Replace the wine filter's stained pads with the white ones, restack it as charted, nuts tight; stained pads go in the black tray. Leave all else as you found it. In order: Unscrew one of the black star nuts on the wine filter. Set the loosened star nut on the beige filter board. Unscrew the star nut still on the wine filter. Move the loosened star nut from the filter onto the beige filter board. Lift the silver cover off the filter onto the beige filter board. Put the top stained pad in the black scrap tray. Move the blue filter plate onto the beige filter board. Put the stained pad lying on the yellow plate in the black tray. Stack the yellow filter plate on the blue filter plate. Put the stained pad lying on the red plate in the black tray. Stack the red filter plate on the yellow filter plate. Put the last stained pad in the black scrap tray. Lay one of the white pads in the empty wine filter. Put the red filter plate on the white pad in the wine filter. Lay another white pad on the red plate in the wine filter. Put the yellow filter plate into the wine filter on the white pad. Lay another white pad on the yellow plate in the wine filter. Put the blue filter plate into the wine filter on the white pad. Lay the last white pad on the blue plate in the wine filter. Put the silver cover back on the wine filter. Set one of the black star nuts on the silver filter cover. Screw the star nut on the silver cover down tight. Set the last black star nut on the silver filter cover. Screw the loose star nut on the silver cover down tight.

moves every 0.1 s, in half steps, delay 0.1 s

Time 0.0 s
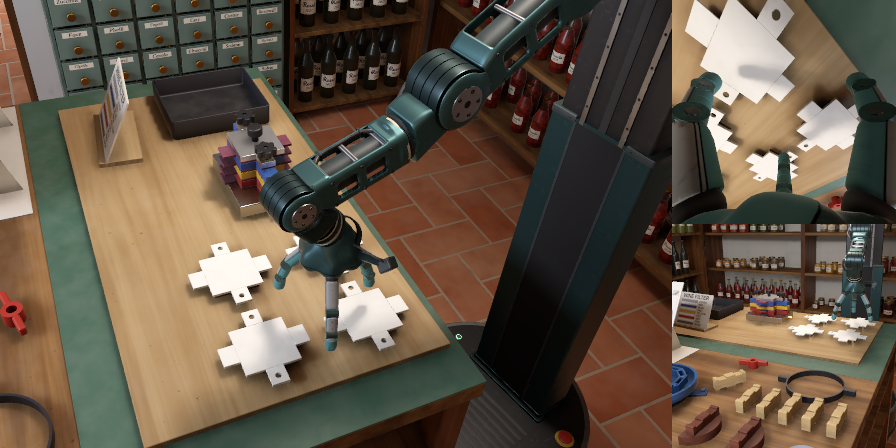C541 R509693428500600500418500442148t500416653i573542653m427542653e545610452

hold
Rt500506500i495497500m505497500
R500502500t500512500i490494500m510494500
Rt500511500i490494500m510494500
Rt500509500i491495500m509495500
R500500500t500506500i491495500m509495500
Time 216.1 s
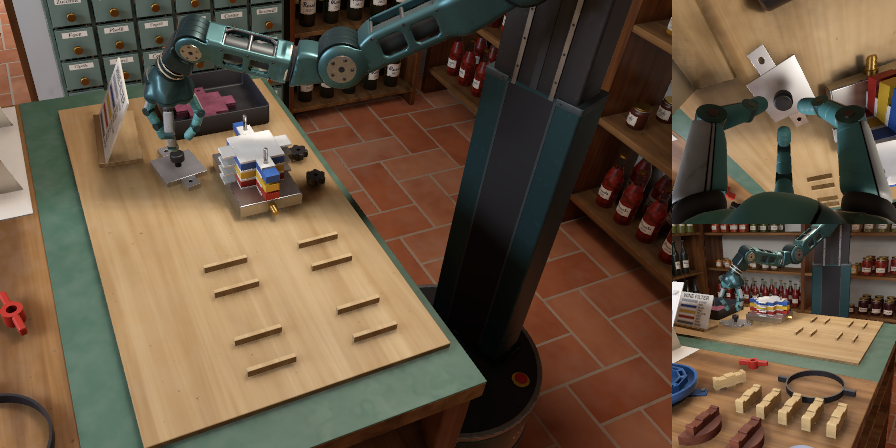C541 R430691534500600500590500456039t500470652i523513651m477513651e512637525

R500500500
R500500500t500501500
R500504500
R500518500
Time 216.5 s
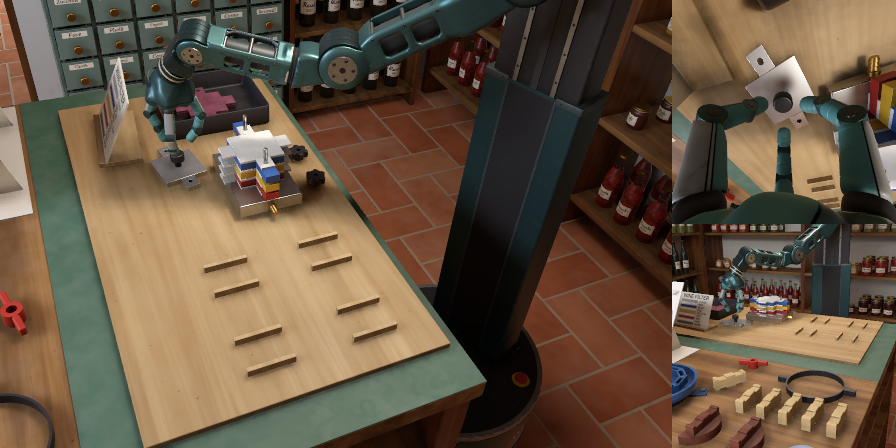C541 R430691534500600500590500456044t500470652i526515652m474515653e512637525

R499536499t500502500i498499500m503498500
R500542497t500508500i493496500m508496500
R501536499t500511500i490494500m511494500
R500522500t500508500i493496500m504498500
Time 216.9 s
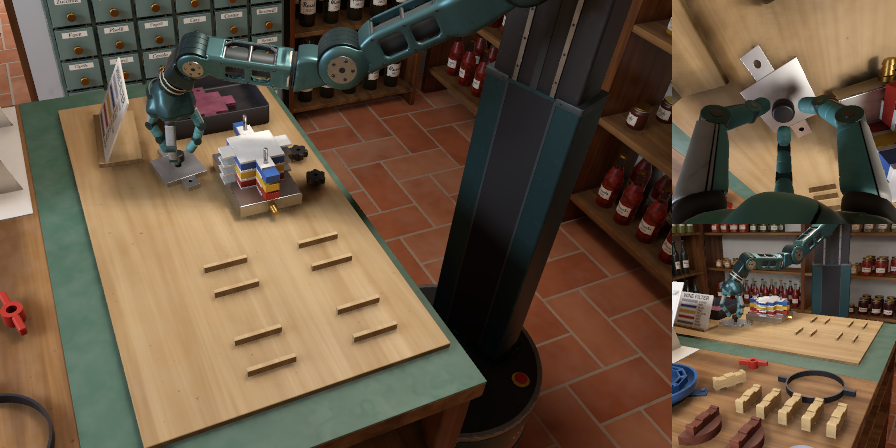C541 R430698533500600500590500456035t500475652i523513652m478513653e512637525

Rt500506498i491495497m509495496
Rt500514493i482489489m520488488
Rt500517491i479488486m523486485
R500500500i480489487m522487486
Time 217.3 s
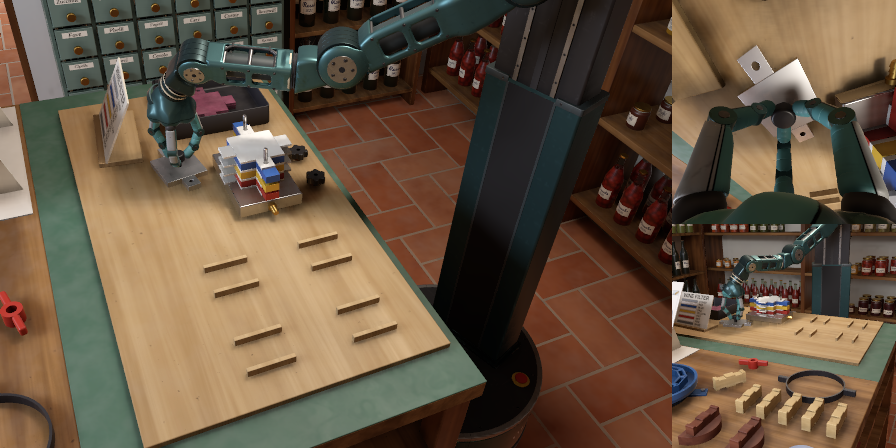C541 R430700533500600500590500456024t500480652i517510651m483510652e512637525

Ri480489488
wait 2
R500494500
R500484500e500486500
R500468500e500468500
R500450500t500518490i478487486m524486484e500458500
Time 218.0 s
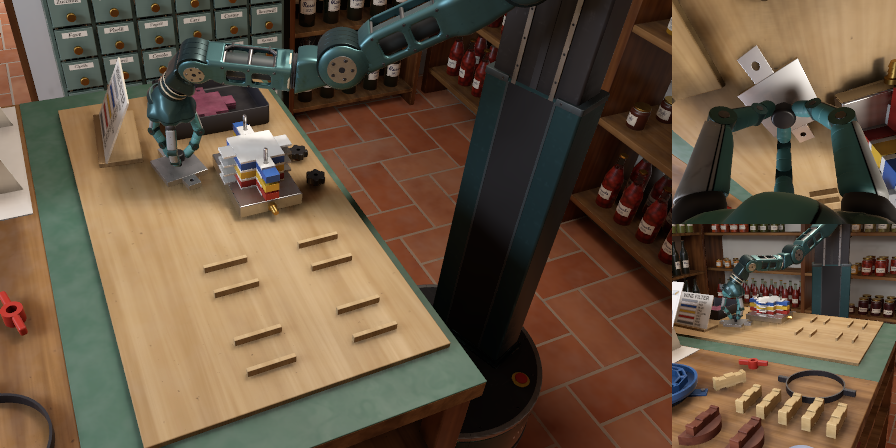C541 R430700533500600500590500456023t500480651i517510651m483510652e512636525

R503442500t500521488i475486483m527484481e501458501
R503442500t500523487i472484481m530483479e501458501
R500448500e499456501
R500458500e499458501
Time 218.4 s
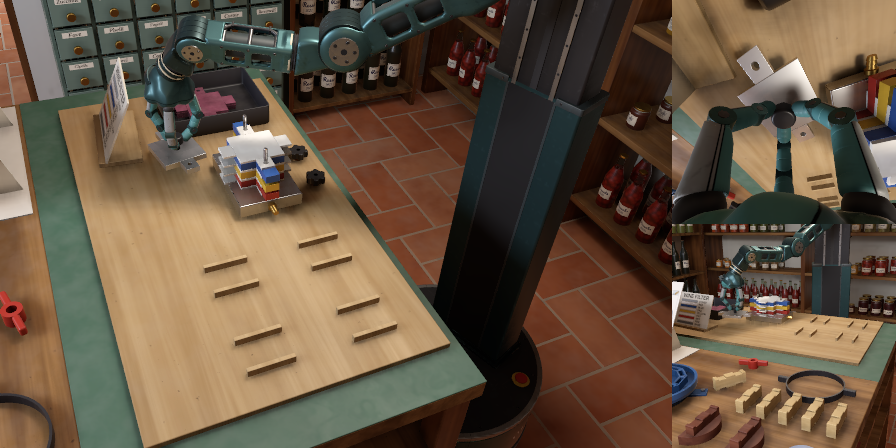C541 R430688533500600500590500456023t500480651i517510651m483510651e512627525

R500460500e499458501
R500458500e500456500
R500456500e499456501
R501466499e499458501
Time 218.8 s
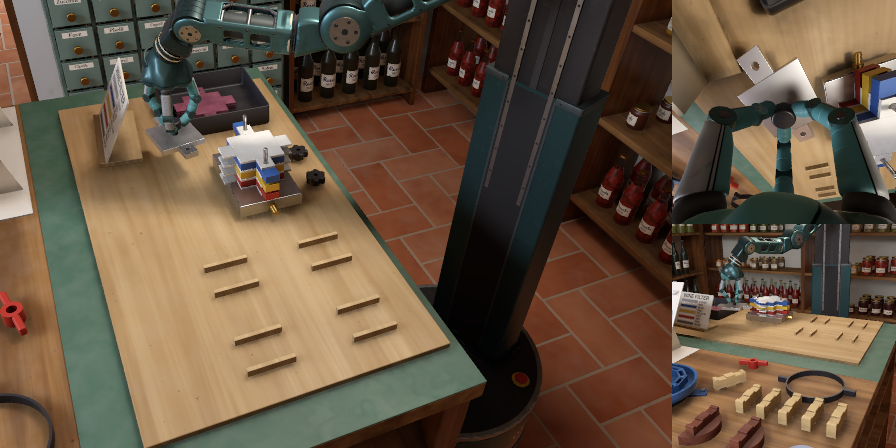C541 R430680533500600500590500456023t500480651i517510651m483510651e512618525

R503482500e500472500
hold
hold
hold
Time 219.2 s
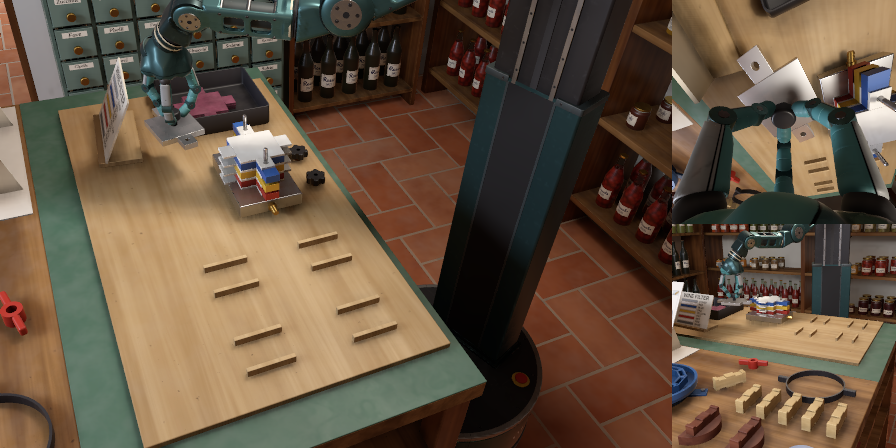C541 R430675533500600500590500456023t500480651i517510651m483510651e512612525

hold
R516480496
R536462491500504500500
R560458484500508500500
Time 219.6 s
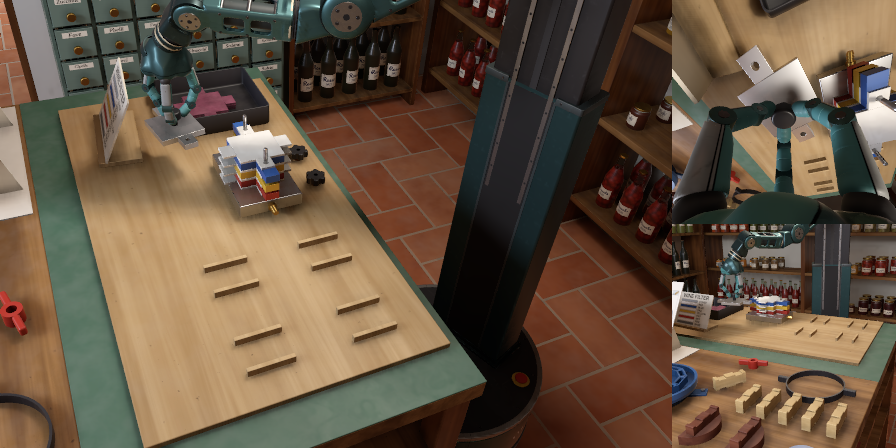C541 R431674533500600500590500456023t500480651i517510651m483510651e513614525

R578460480500510500500
R594466476500510500500
R601468475499512499500
R607476475500512497500
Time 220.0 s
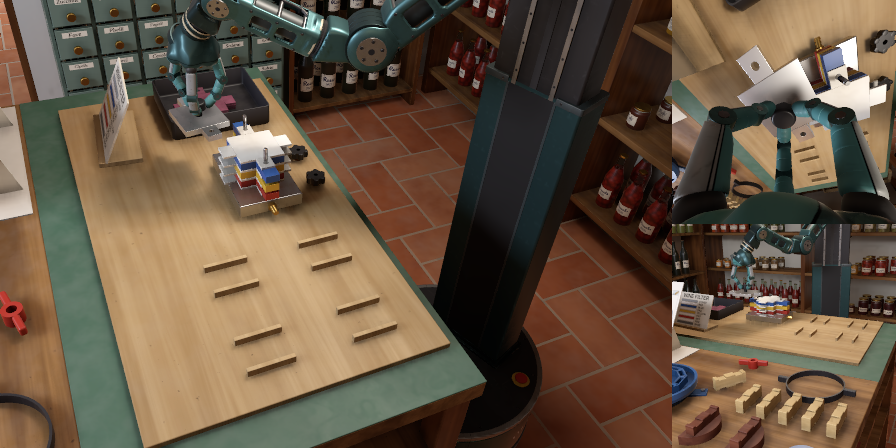C541 R447666529499600500587501450023t500480651i517510651m483510651e526629523

R607484475500512497500
R588500479500512497500
R558514485500508497500
R531516492500504497500
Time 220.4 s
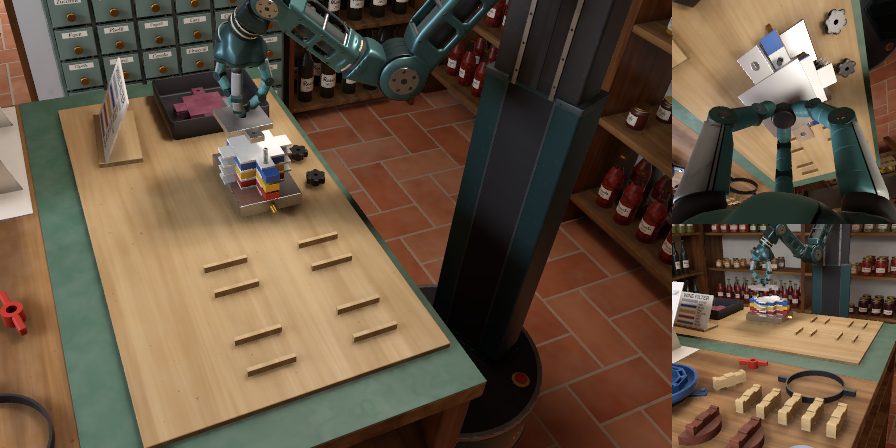C541 R468663524499600500582501443023t500480651i517510651m483510651e539639520

hold
R500500500
hold
hold
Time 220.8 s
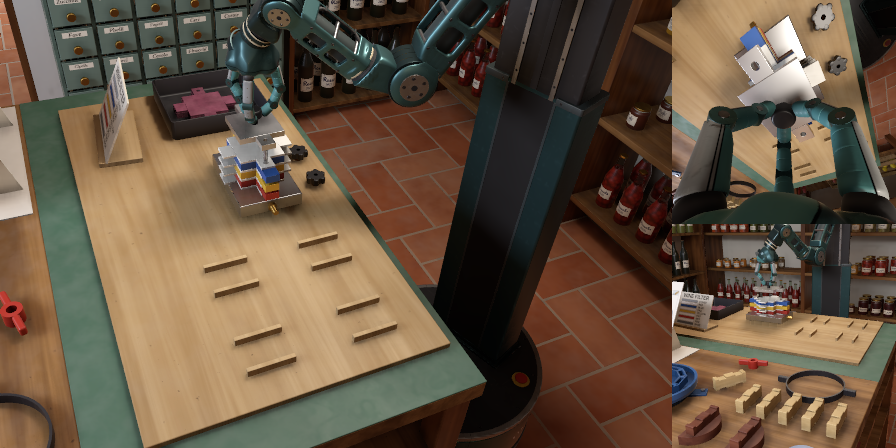C541 R472666523500600500581500441023t500480651i517510651m483510651e543641520

R503500500500502500500
R501506501
R500512500500502500500
R500512500
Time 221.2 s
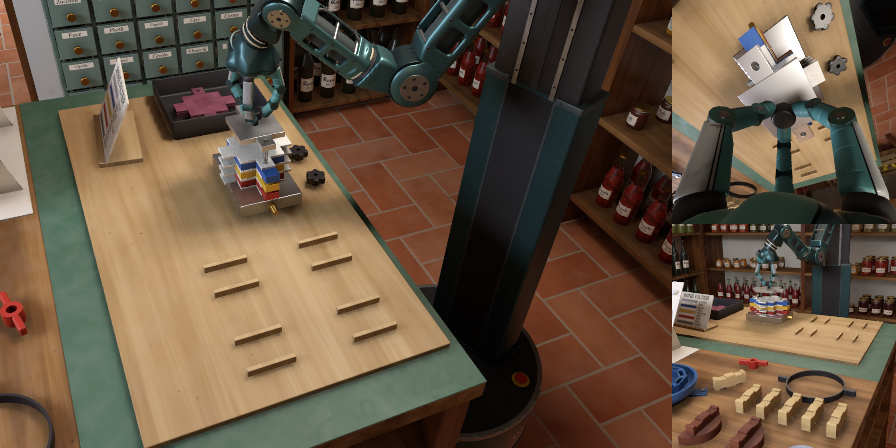C541 R472667523500600500581500441023t500480651i517510651m483510651e543641520

R501508499
hold
R500498500m529482479
Rm529482479
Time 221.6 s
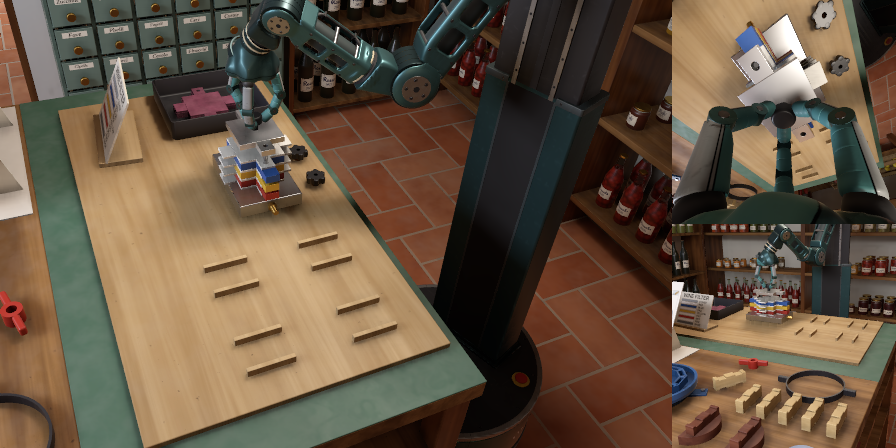C541 R472669523500600500580500440023t500480651i517510651m483510651e544642520

Rm529482479
R500508500m529482479
R500526500t500521488i475486483m526483482
R503534500t500510496i488493494m513492494
R503528500t500499500i500500501m500500501
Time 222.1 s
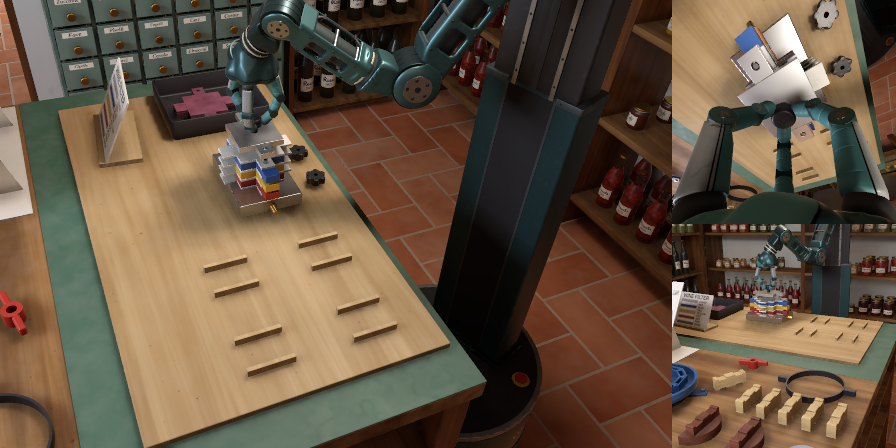C541 R472672523500600500580500440023t500480651i517510651m483510651e545642520

R503516500t500499500i501500500m499500500
Rt500499499i501501499m499501499
R500502500t500499499i501501499m499501499
Rt500497500i503502500m497502500
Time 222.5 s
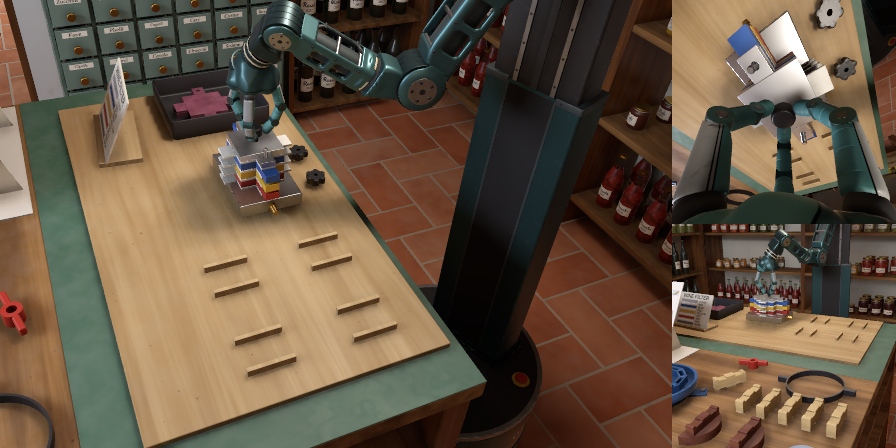C541 R472675523500600500580500440027t500477652i519511652m481511652e546643520

Rt500492501i506504501m493504500
Rt500494501
Rt500496501i504503501
Rm498501501
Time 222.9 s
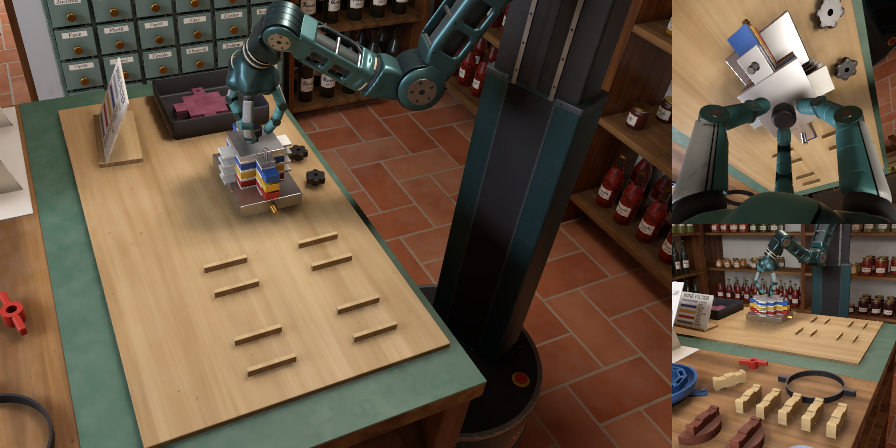C541 R472676523500600500580500440039t500471652i523514652m476514652e546643520

hold
R500492500
R500480500
R500470500
